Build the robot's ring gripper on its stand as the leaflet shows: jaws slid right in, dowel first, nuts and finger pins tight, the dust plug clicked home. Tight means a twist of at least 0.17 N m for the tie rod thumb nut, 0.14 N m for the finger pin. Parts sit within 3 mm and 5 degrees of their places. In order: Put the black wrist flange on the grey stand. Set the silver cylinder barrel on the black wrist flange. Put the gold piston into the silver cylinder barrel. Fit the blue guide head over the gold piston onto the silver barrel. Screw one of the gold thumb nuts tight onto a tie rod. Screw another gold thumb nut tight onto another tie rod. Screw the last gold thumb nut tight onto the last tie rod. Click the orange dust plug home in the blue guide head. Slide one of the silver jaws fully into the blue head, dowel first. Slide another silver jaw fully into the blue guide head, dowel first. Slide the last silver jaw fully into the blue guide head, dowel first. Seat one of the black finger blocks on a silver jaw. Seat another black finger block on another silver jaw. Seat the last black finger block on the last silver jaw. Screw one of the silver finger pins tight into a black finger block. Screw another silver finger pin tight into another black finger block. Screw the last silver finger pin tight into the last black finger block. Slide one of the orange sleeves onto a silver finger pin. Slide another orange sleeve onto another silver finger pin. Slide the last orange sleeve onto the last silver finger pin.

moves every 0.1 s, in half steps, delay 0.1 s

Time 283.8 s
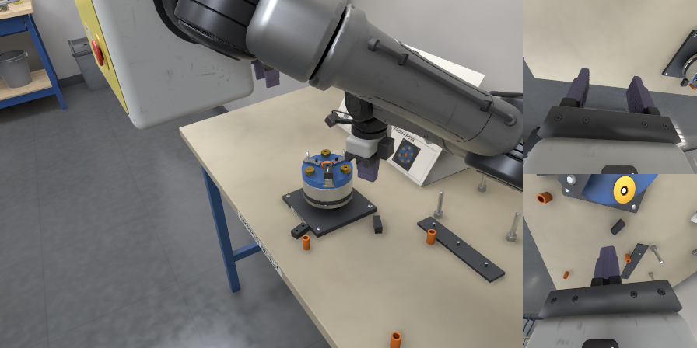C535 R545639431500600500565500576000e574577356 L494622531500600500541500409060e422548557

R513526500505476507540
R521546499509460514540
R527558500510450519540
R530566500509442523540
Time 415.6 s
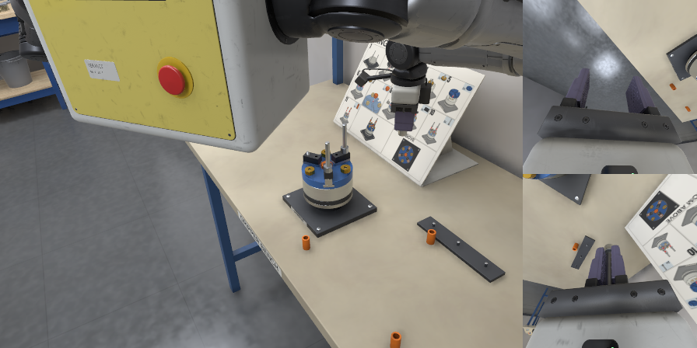C535 R568626459501600501530499595009e611564391 L453622492500600500588500453059e372564490

R395454506500426500500
R397454505500426500500
R399454505500426500500e468486577
R402456505500428500500e464482579
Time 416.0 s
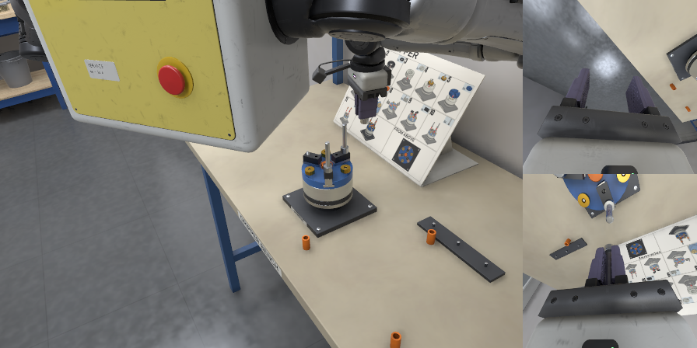C535 R546616460500600501476499597009e607563405 L453622492500600500588500453059e372564490

R410466504498426501500e461484574
R419480503498426501500e459488566
R429500502500436500500
R439518504501454502500
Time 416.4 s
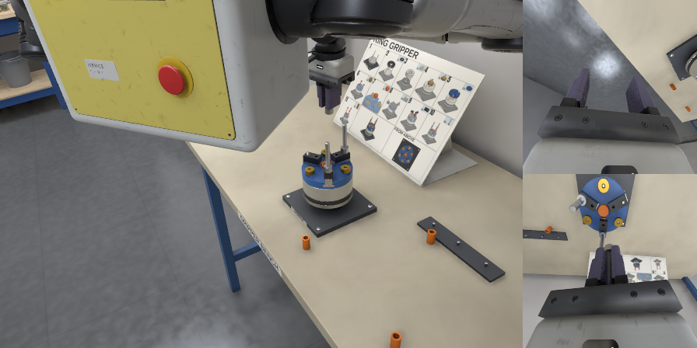C535 R527609461500600500430500571009e599559420 L453622492500600500588500453059e372564490

R452548502501474502500
R465572502
R480582501
R493574499
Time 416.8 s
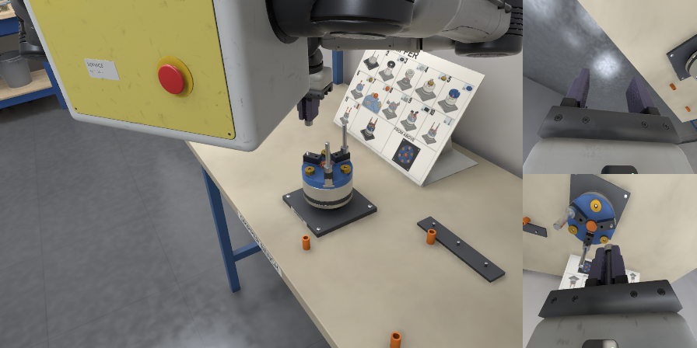C535 R517618461499600501416499554009e591564426 L453622492500600500588500453059e372564490

R500556500
R502540499500500500500
R500520500
hold
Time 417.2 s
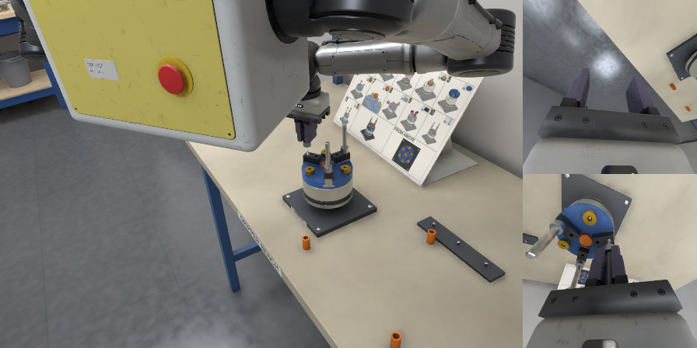C535 R516631461499600501416499554009e588571424 L453622492500600500588500453059e372564490

hold
hold
R500502500
R501506502499500498500
R500510500
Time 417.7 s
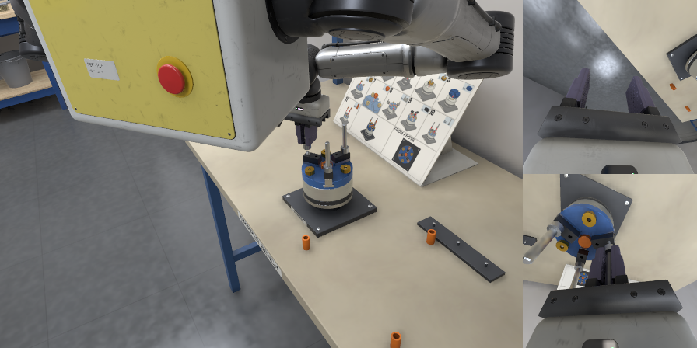C535 R516632461499600501416499554009e588571424 L453622492500600500588500453059e372564490

R500510500
R502510499
R503510501
R500510500
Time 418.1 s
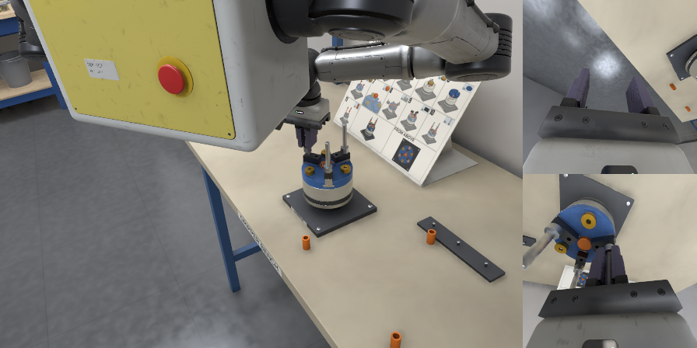C535 R516634461500600500416500554009e588572424 L453622492500600500588500453059e372564490

R498508501
hold
R500502500
hold
hold
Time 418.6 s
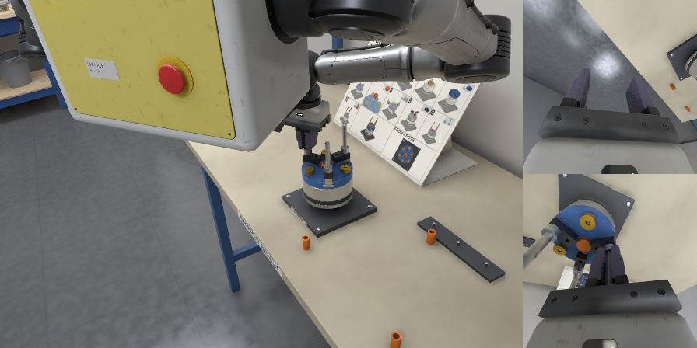C535 R516635461500600500416500554009e587573424 L453622492500600500588500453059e372564490

R500502500500544500500
R500502500500588500500
R499502498500608500500
R499502498500610500500
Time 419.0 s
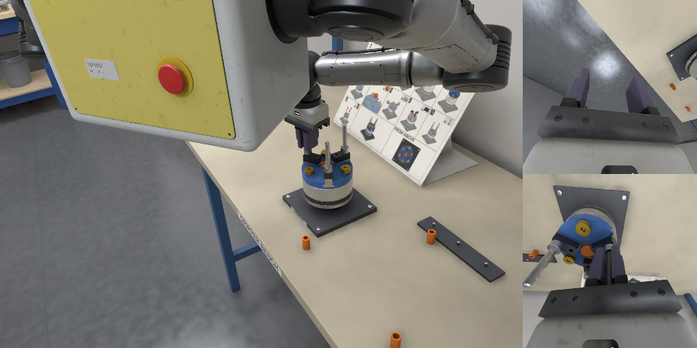C535 R516635461500600500443500582009e587576422 L453622492500600500588500453059e372564490

R500502500500612500500
R498502501501612502500
R498502501501610502500
R498502501500610500500
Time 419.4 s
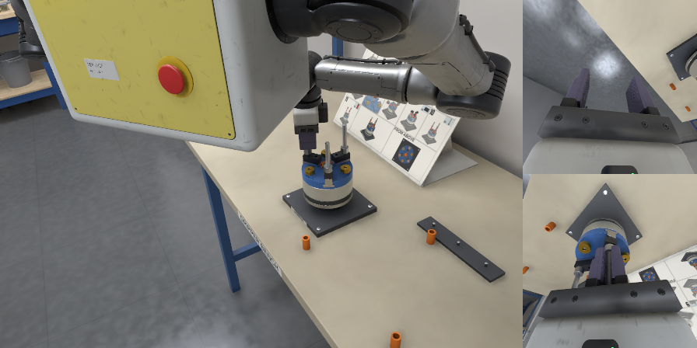C535 R516635461500600500518500598009e584585416 L453622492500600500588500453059e372564490

R498502501500610500500
R501502502501612502500e478540471
R501502502501612502500
R501502502500612500500
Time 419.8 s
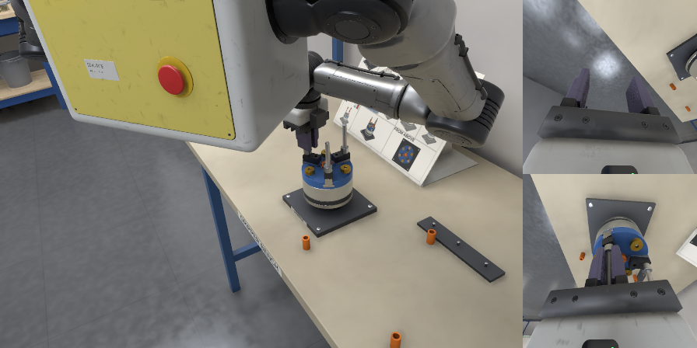C535 R516635461499600500583500556009e580593410 L453622492500600500588500453059e372564490

R501502502500610500500
R501502502502610499500
R501502502502612499500
R502502504502612499500
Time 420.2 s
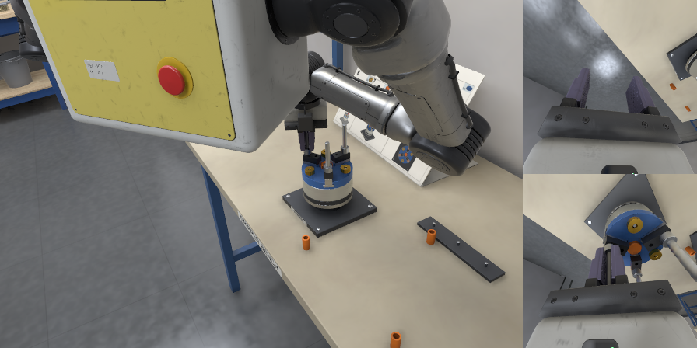C535 R516635461500600500598500481009e573602403 L453622492500600500588500453059e372564490

R502502504500612500500
R504502503503610501500e450534467
R504504503502610499500
R504504503502612499500
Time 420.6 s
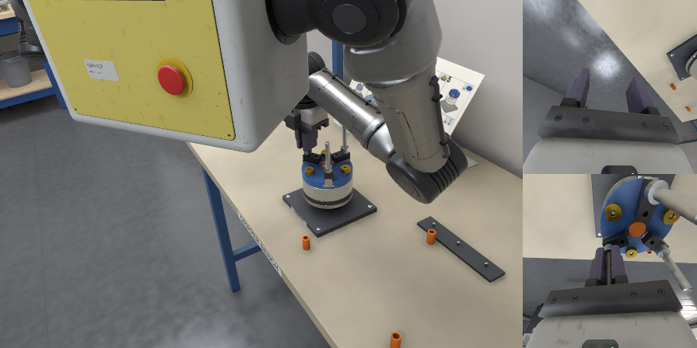C535 R516635461499600500556501417009e562610397 L453622492500600500588500453059e372564490

R504504503500612500500
R504504500502604499510e436526472
R504504500502568499500
R504504500500528500500
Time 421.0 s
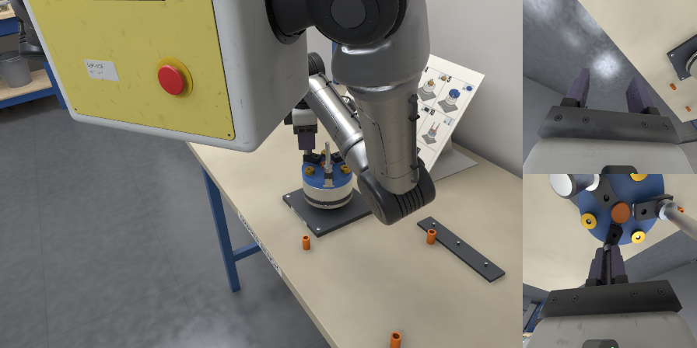C535 R516635461500600500485500401009e548616391 L453622492500600500588500453059e372564490

R504504500500506500500
hold
hold
hold
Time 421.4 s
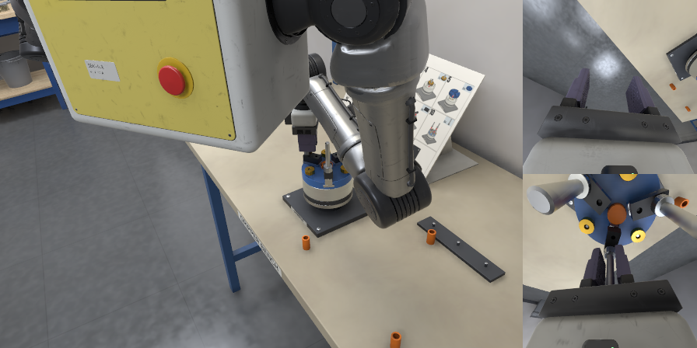C535 R516636461500600500479500402019e546617390 L453622492500600500588500453059e372564490

hold
hold
R498498501500454500500
R498498501500408500500e564476524
R503498501500386500500
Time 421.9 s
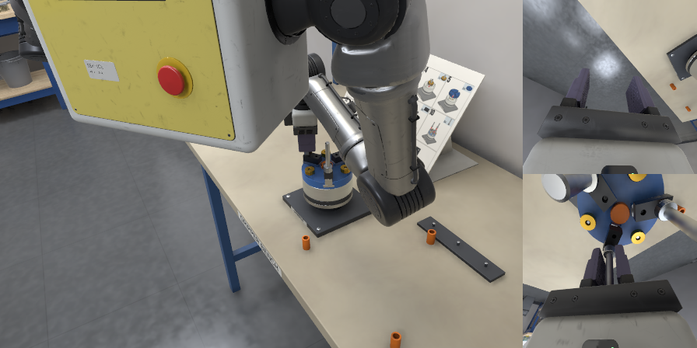C535 R516636461500600500500500400019e548616391 L452622492500600500588500453059e372564490

R502500499500386500500
R499500498500386500500
R499498498500386500500
R500498500498386501500e559458537
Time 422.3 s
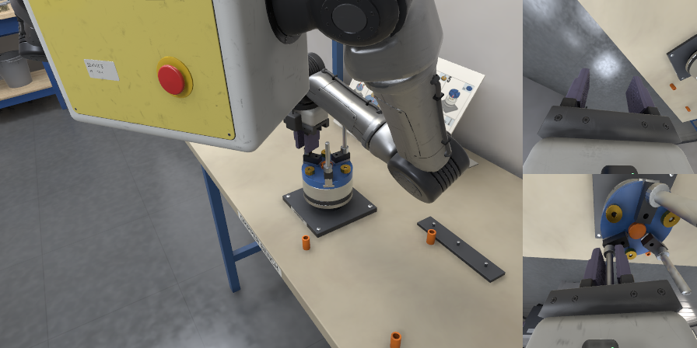C535 R516636461500600501573500432019e562610397 L453622492500600500588500453059e372564490

R500500500498388501500
R501500502498388501500
R500500500500386500500
R500500500500386500500
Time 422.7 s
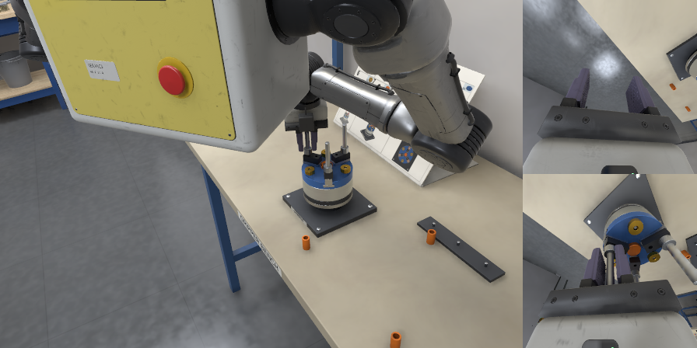C535 R516636461500600500600500507019e573601404 L453622492500600500588500453059e372564490

R500498500500388500500
R500498500498388501500
R500500500498386501500
R500500500500386500500
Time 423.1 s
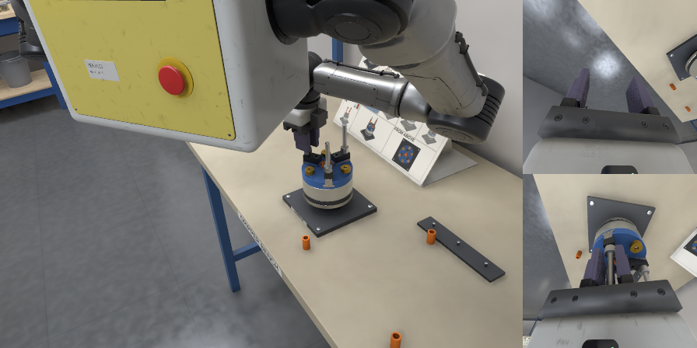C535 R516635461500600500563500577019e580592411 L453622492500600500588500453059e372564490

R501500502500386500500
R500500500500386500500
R500500500500386500500
R500498500500388500500
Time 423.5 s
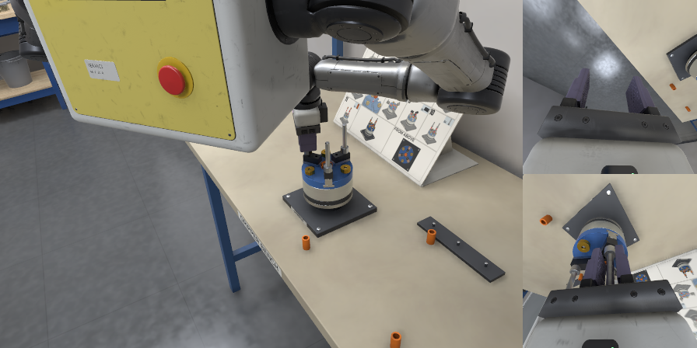C535 R516636461500600500486500599019e585583417 L453622492500600500588500453059e372564490

R500498500498388501500
R500500500498386501500
R500500500500386500500e506452533
R500500500500386500500
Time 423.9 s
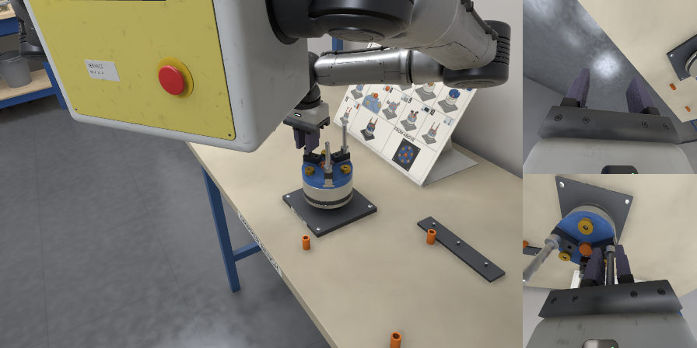C535 R516636461500600500418500558019e587575423 L453622492500600500588500453059e372564490

R501498502500388500500
R500500500500388500500
R500500500500386500500
R500500500500386500500
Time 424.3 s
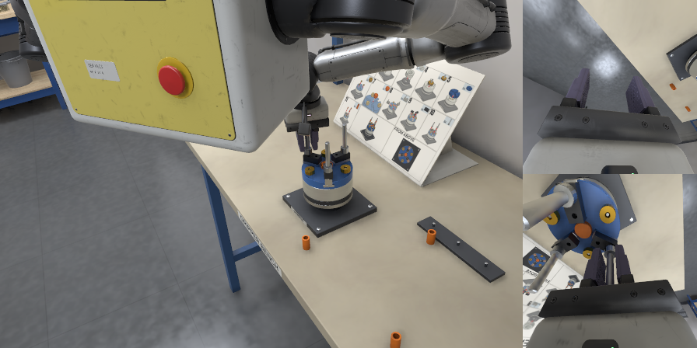C535 R516636461500600500402501481019e587565429 L453622492500600500588500453059e372564490

R501498502500394500481
R500498500498432501500
hold
hold
